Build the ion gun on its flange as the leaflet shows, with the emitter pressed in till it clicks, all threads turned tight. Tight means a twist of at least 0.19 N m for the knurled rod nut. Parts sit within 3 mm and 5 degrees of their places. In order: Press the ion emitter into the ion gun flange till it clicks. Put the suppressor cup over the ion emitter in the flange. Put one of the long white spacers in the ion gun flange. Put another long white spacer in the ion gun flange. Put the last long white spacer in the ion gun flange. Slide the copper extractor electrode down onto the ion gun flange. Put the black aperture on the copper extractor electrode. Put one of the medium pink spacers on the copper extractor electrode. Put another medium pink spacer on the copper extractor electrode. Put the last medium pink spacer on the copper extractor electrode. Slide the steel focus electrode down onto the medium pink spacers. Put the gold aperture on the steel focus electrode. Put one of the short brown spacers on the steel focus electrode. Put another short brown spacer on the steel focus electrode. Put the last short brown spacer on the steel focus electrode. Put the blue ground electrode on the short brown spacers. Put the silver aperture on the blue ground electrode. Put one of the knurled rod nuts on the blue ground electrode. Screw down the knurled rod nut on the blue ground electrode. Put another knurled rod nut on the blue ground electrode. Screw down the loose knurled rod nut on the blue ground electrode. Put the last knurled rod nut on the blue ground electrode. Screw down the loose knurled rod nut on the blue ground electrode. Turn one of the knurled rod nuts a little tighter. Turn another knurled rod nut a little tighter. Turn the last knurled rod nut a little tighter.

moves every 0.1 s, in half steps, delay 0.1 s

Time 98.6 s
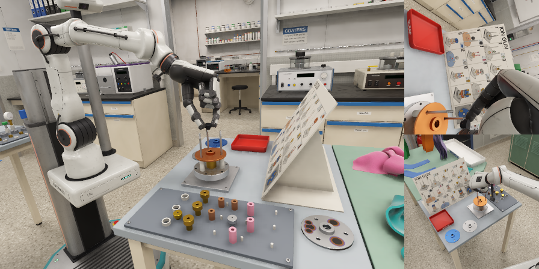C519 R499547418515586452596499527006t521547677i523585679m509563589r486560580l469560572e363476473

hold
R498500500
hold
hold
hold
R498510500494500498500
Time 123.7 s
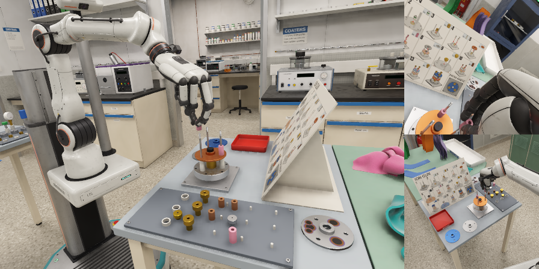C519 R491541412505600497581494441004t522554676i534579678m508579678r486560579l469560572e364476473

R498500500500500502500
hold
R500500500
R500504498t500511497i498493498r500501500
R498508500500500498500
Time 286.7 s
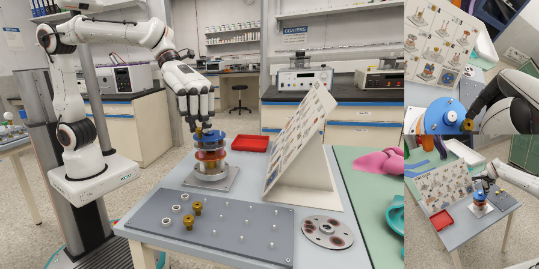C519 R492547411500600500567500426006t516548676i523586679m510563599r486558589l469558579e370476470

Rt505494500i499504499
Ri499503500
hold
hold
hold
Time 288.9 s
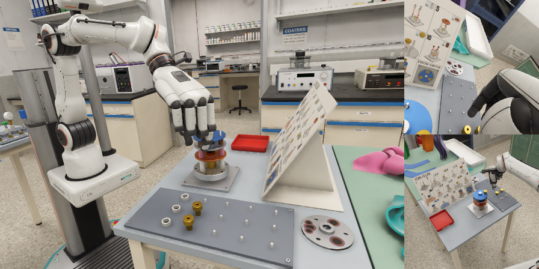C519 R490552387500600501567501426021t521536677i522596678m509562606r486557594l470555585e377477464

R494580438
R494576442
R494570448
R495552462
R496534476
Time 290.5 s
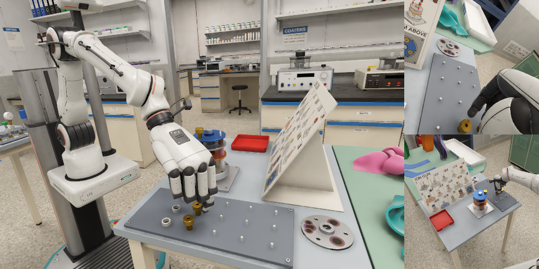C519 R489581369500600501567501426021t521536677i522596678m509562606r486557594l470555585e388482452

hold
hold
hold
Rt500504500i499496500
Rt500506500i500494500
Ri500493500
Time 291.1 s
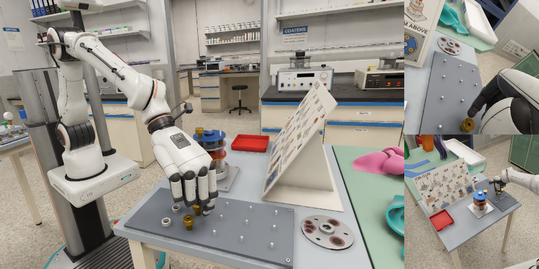C519 R489582369500600501567500425020t521537677i522595679m509562606r486557594l470555585e389482452

Rt500505500i501493500
Rt500504500i501493500
Rt500505500i501493500
Rt500501500i500497499
Rt500504499i500494498m500500499r500500499l500500499
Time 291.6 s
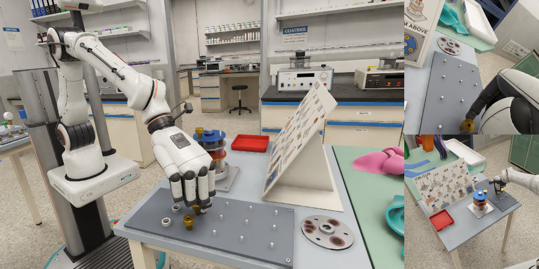C519 R489582369500600501567500425008t521544677i522586679m509562606r486557594l470555585e389482452

Rt500508497i501490496m500499495r500500496l500500496
Rt501511497i502489497l501501496
Rm500500495r500500496l501501496
Rm500500495r500500496l501501496
Rr500500496
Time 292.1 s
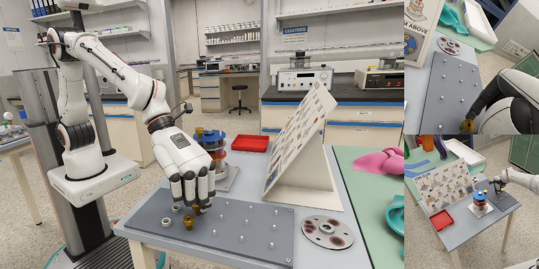C519 R489582369500600501567500425007t521545676i522585679m509561601r486557590l470556580e389482452

Ri501489496m500500496r500501496l500501497
Rm500500496r500501496l500501497
R498496500
R498486500m500500496r499501496l500501497
R498472502
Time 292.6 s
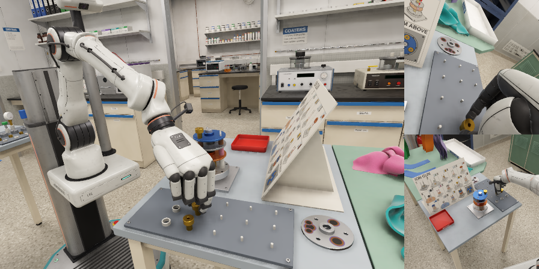C519 R489582369500600501567500425007t521545677i522585678m509562594r486558584l470558575e389482452

R503450514500504500500t501509497m500501496r500501497l500501498
R510436527500510500500r500502498l500501499
R517428545498516500500
R524430558500520502500
R527428566500524502500
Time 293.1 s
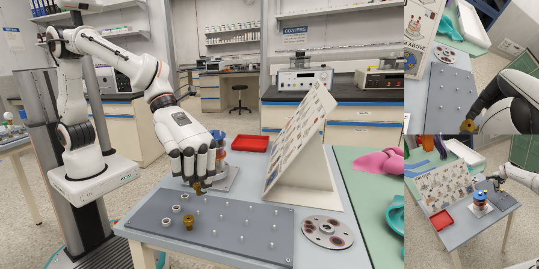C519 R491569375501600500561500421008t522545676i522584678m510563590r486560580l469559572e385480457

R527426568500526502500
R527428568500524502500
R527430568500524502500
R529438574502526502500
R532450578502528502500
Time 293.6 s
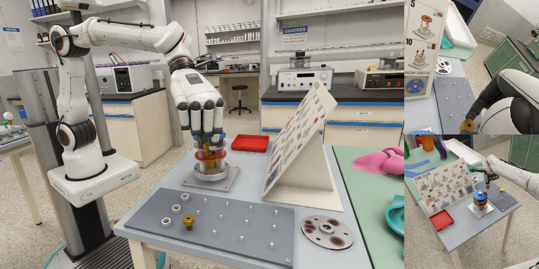C519 R499550393501600499540499408008t522545676i522584678m510563589r486560580l469559572e386479463

R531464576502528502500
R527474570500524502500
R520486553502518502500
R512496533502512500500
R505500514
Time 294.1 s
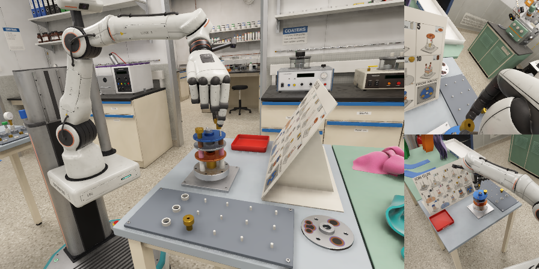C519 R507541412501600500518500402008t522545676i522584678m510563589r486560580l469559572e394482466

hold
hold
R496498500
hold
hold
R498500500500500502500
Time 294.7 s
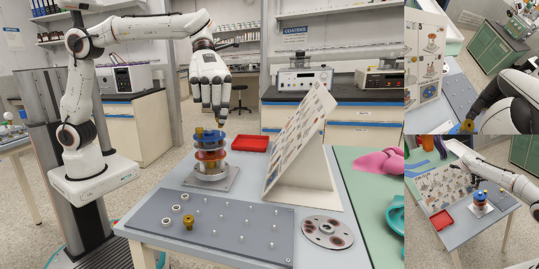C519 R508541414501600500515500401008t522545676i522584678m510563589r486560580l469559572e396482466

R498504500
R498506500500500502500
R498506498
R498506498
R496508500
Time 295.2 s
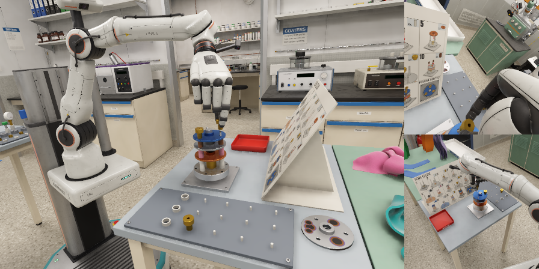C519 R508543413499600500515501401008t522545676i522584678m510563589r486560580l469559572e397483466

R496506500
R496506500
R494506500
R494506502500500498500
R494502502
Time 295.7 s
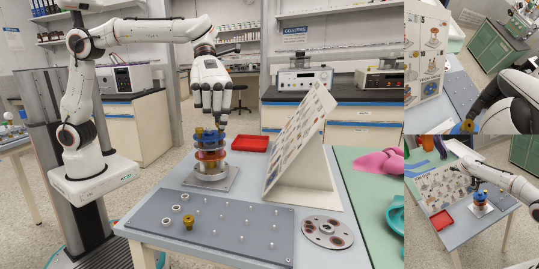C519 R508546413499600500515500401008t522545676i522584678m510563589r486560580l469559572e397482466

hold
hold
Ri502491498m500500501r500500501l500500501
Rt500499499i500501499m500500503r500499502l500499502
Rt499495500i500505500m500500504r500499503l501499503
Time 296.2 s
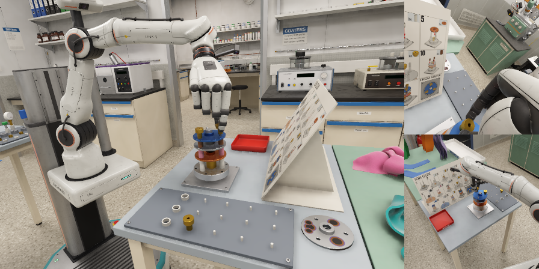C519 R507546414500600500515500401008t522545676i522585678m510563590r486560580l469559572e396482466

Rt495495500i504503499m500500504r500499503
Rt489500500i510500500m500499503r500500503l501500502
Rt485505500i515494500m500499503l500500502
Rt486508500i513492500r500500502
Rt494509500i506491499m500500502r500499502l500499502
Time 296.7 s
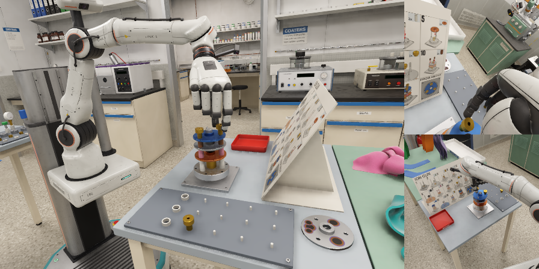C519 R507546414500600500515500401010t510543676i533587678m510562595r486559585l469558576e396482466

Rt502510500i498491499
Rt508511499i494489498m500500501r500500501l501500501
Rt510507500m500500501r500500501l501500501
Ri495492497
R496500500t509505499i495493497m500500501r500500501
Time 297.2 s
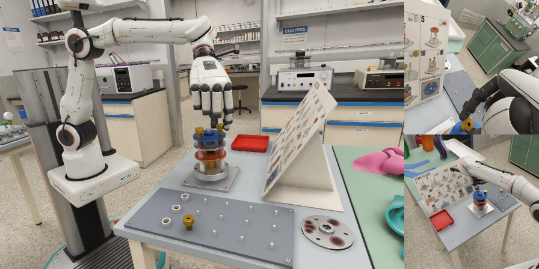C519 R507546414500600500515500401000t507553676i537578678m510562598r486559587l469558578e396482466

Rt510505498i494493496
Rt511505498i494493496
Rt512506498i494492496
Rt512507497i494491496m500500501
Rt512508497i494490496
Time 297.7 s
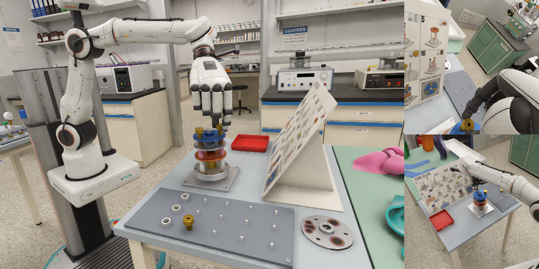C519 R507546414500600500516500401003t512548676i531583678m510562598r486559588l469558579e396482466

Ri495489496r500500501l500500501
Rt505499500i496499500
Rt502497500i498501500
Rt501495500i500503500
Rt498496500i502502499
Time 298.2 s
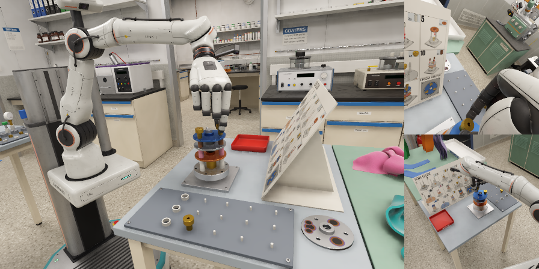C519 R507546414500600500515500401009t521544676i522587679m510562599r486559589l469557580e396482466

Rt492499500i508500499
Rt486504500i514496500
Rt485508500i515492500
Rt490509500i509491500
Rt499509500i501491499
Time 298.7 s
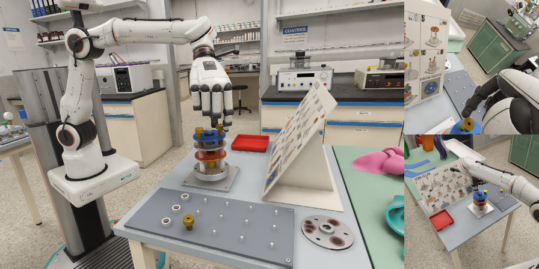C519 R507546414500600500515500401008t507545676i537585678m510562599r486559589l469557580e396482466

Rt506510499i495490498
Rt509511499i493489497
Rt509506499i495491497
Rt509505499i495492497
Rt510505499i495492497
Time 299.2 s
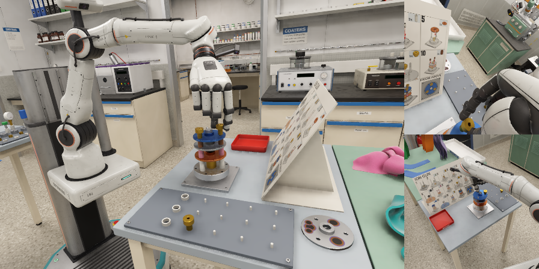C519 R507546414500600500515500401000t507553676i537579679m510562599r486559589l469557580e396482466

Rt511505498i494492496
Rt512506498i493492496
Rt513507497i493491496
Rt512509497i494490496
Rt509510497i495489496
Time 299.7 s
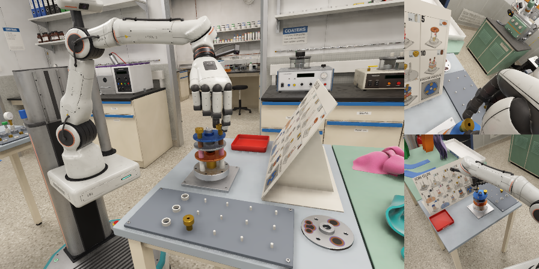C519 R507546414500600500516500401005t515547677i529585679m510562599r486559589l469557580e396482466

Rt507511497
Rt501498499i497500499
Rt499495499i499503499
Rt499494500i501503500
Rt494497500i506501500
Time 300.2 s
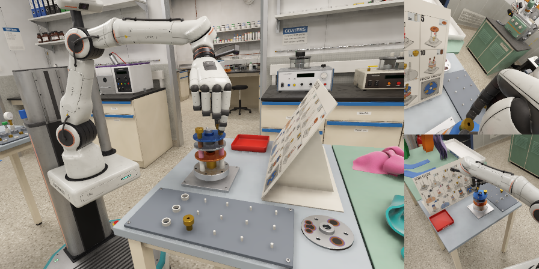C519 R507546414500600500515500401009t522544676i522587678m510562599r486559589l469557580e396482466

Rt488502500i512498500
Rt484507500i514493500
Rt487508500i512492500
Rt495509500i504492499
Rt504510500i497490498
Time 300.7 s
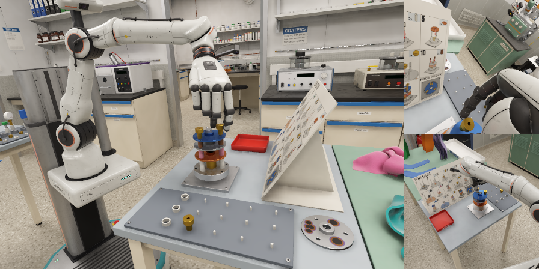C519 R507546414500600500516500401005t505547676i538583679m510562599r486559589l469557580e396482466

Rt509511499i494489497
Rt510506500i495491498
Rt509505499i495492497
Rt509504499i495493497
Rt510505498i494493496
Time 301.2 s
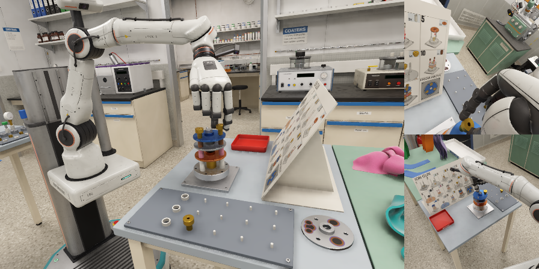C519 R507546414500600500515500401000t508552676i536579679m510562599r486559589l469557580e396482466

Rt511505498i494493496
Rt511506497i493492496
Rt512507497i494491496
Rt511509497i494489496
Rt509510497
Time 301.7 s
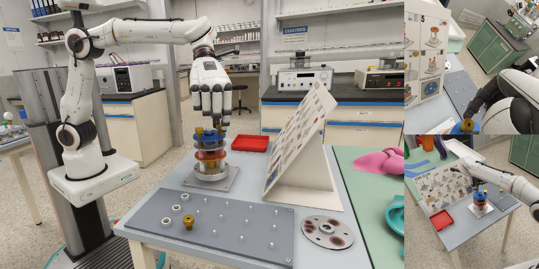C519 R507546414500600500516500401005t516547676i528585678m510562599r486559589l469557580e396482466

Rt504499500i497499500
Rt502496500i499502500
Rt501495500i500503499
Rt497496500i503502499
Rt490500500i509499500
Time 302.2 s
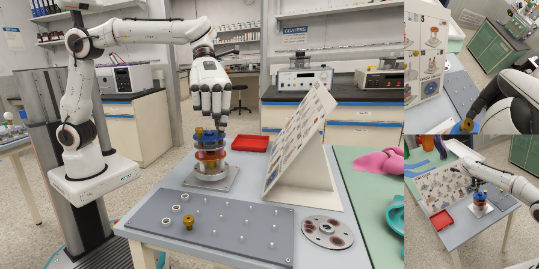C519 R507546414500600500515500401012t522542676i522588678m510562599r486559589l469557580e396482466

Rt485505500i514495500
Rt485508500i514491500
Rt492509500i508492500
Rt501510500i500491499
Rt507511499i494489497
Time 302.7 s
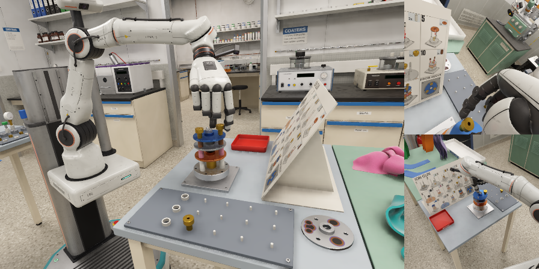C519 R507546414500600500516500401003t504548676i540581678m510562599r486559589l469557580e396482466

Rt509510498i493488496
Rt509505499i495492497
Rt509505499i495492497
Rt510505499i494492497
Rt511505498i493492496
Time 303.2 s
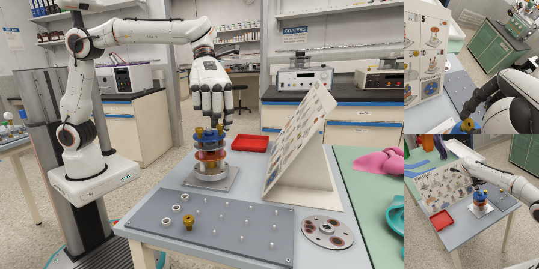C519 R507546414500600500516500401000t508551676i536580679m510562599r486559589l469557580e396482466

Rt512506498i493492496
Rt512508497i494490496
Rt511510497i495489496
Rt509510497i496488496
hold
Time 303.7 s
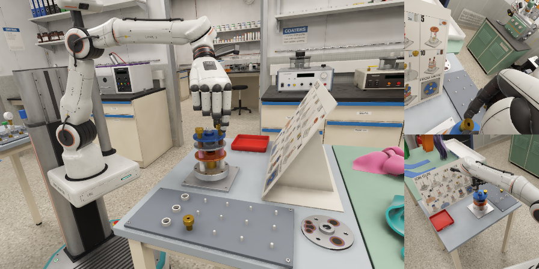C519 R507546414500600500515500401006t519546676i526585679m510562599r486559589l469557580e396482466

Rt501497499i498501499
Rt499494499i499504499
Rt498495500i501503500
Rt493498500i507501500
Rt487503500i513497500
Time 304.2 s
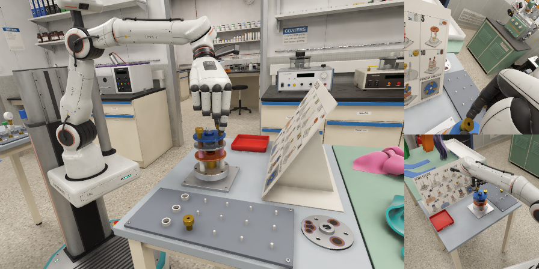C519 R507546414500600500515500401013t522541676i523589678m510562599r486559589l469557580e396482466

Rt484507500i515493500
Rt489509500i510491499
Rt497509500i502491499
Rt505510499i496490498
Rt509511499i494489498
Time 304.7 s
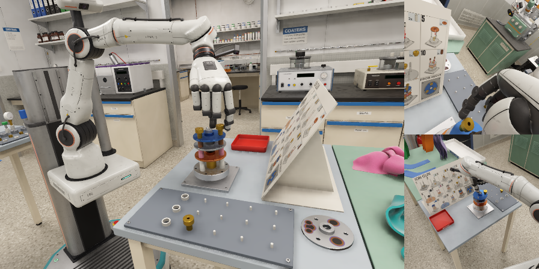C519 R507546414500600500516500401000t504550676i539580678m510562599r486559589l469557580e396482466

Rt509506500i495492498
Ri495493497
R496500500t510505499i495493497
Rt510505498i494493496
Rt511505497i493492496
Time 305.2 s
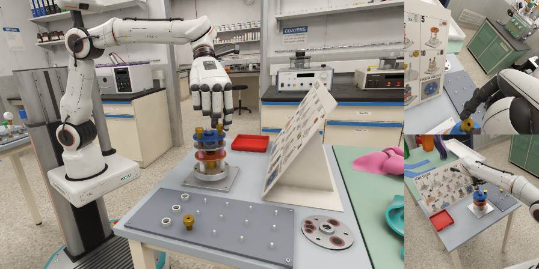C519 R507546414500600500516500401000t508552677i535580679m510562599r486559589l469557580e396482466

Rt512506497i493492496
Rt512508497i494490496
Rt510509497i495489496
Rt509510497
Rt503499500i497500500
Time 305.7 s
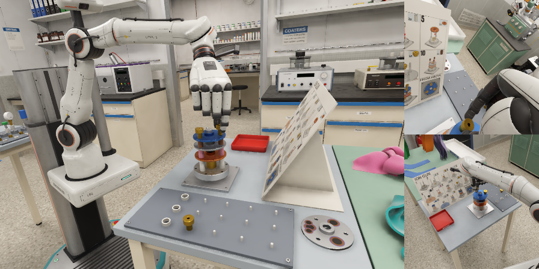C519 R507546413500600500516500401007t519546676i525585679m510562599r486559589l469557580e396482466

Rt501496500i499503500
Rt500495500i500503499
Rt496497500i505501499
Rt490501500i511498500
Rt485506500i515494500
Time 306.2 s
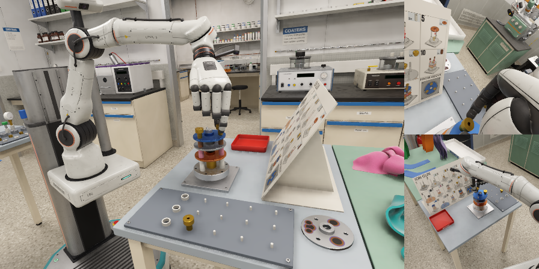C519 R507547414500600500515500401013t520541676i523589678m510562599r486559589l469557580e396482466

Rt486508500i513492500
Rt493508500i505492499
Rt502510499i498491498
Rt508511498i494489497
Rt510508500
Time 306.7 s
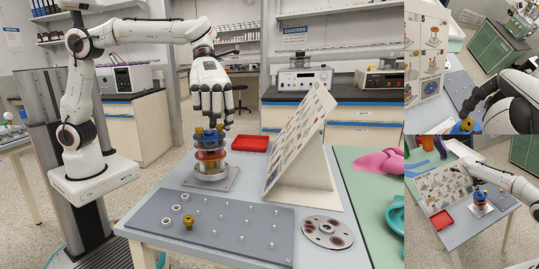C519 R507546414500600500515500401000t505551676i539580678m510562599r486559589l469557580e396482466

Rt509505500i495491498
Rt509505499i495492497
Rt510505498i494492496
Rt511506498i493492496
Rt512507498i493491496
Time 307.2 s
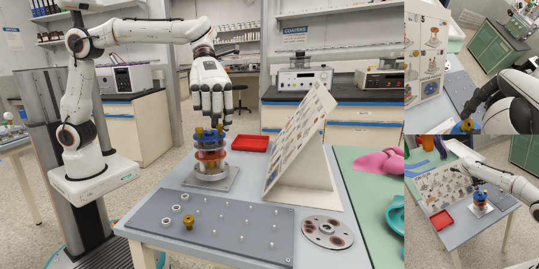C519 R507546414500600500516500401000t509550676i535581679m510562599r486559589l469557580e396482466

Rt512508497i493490496
Rt511509497i495489496
Rt508510497i496488496
Rt503499500i497499500
Rt500497500i498502500
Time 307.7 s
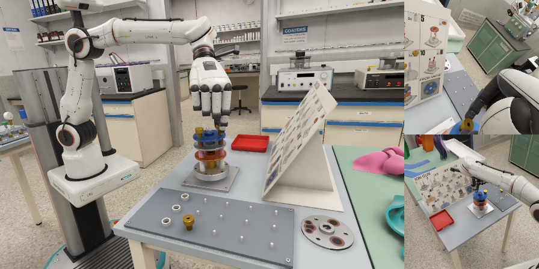C519 R507546413500600500515500401006t521546676i524585679m510562599r486559589l469557580e396482466

Rt500494499i500503499
Rt497496500i502502499
Rt492499500i508500500
Rt486504500i514496500
Rt485508500i515492500
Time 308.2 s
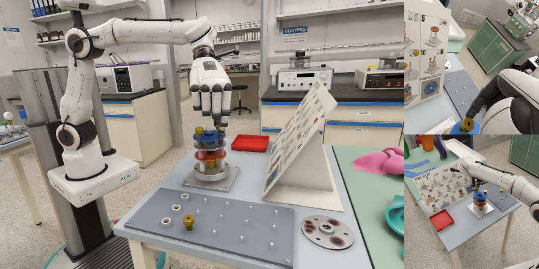C519 R507547414500600500515500401014t518541676i525589678m510562599r486559589l469557580e396482466

Rt490509500i509492499
Rt499509500i501491499
Rt506511499i495490498
Rt509511498i493489497
Rt509505499i495492497
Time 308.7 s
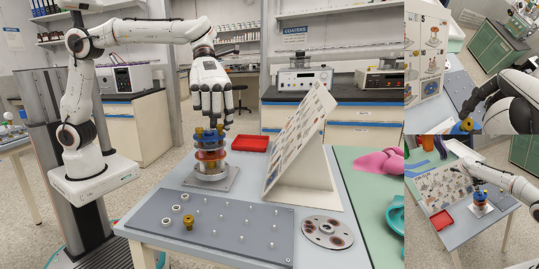C519 R507546414500600500515500401000t506553676i538578678m510562599r486559589l469557580e396482466

Ri496493497
Rt510505499i495493497
Rt510505499i494493497
Rt511506498i493492497
Rt511507497i493491496
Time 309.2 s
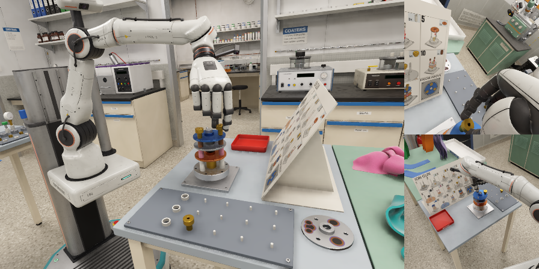C519 R507546414500600500516500401000t510550676i534581679m510562599r486559589l469557580e396482466

Rt512508497i494490496
Ri495489496
Rt509510497
Rt503498499i498500499
Rt501495499i499503499
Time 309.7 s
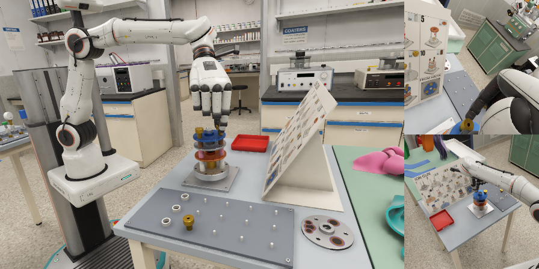C519 R507546413500600500516500401007t520545677i523585679m510562599r486559589l469557580e396482466

Rt499495500i501503499
Rt494497501i505501500
Rt488502500i512498500
Rt484507500i514493500
Rt487509500i512492500
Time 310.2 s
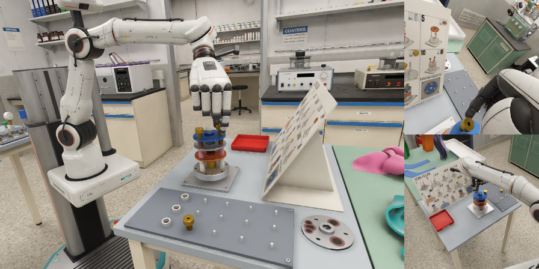C519 R507547414500600500515500401013t515541676i529589678m510562599r486559589l469557580e396482466

Rt495509500i504492499
Rt504510499i497490498
Rt509512498i494488497
Rt510507500i495491498
Rt509505499i495492497
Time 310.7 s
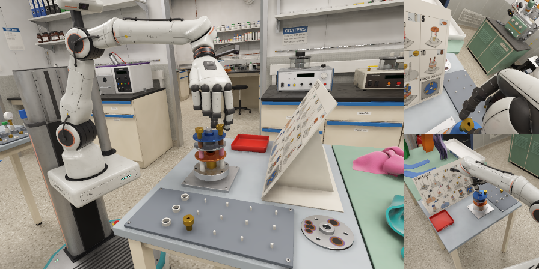C519 R507546414500600500515500401000t506553676i538579678m510562599r486559589l469557580e396482466

R496500500t510505499i495492497
Rt510505498i494492496
Rt511506498i493492496
Rt512507498i493491496
Rt512508497i493490496
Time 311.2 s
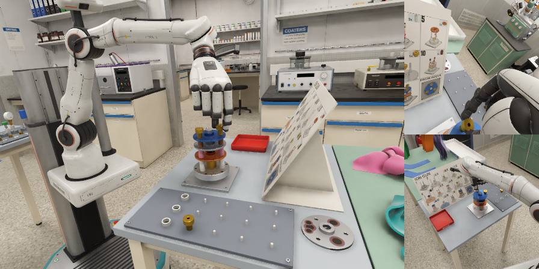C519 R507546414500600500516500401003t511548676i532583679m510562599r486559589l469557580e396482466

Rt511510497i495489496
Ri496488496
Rt502499500i497499500
Rt500496500i499502500
Rt499494499i500503499
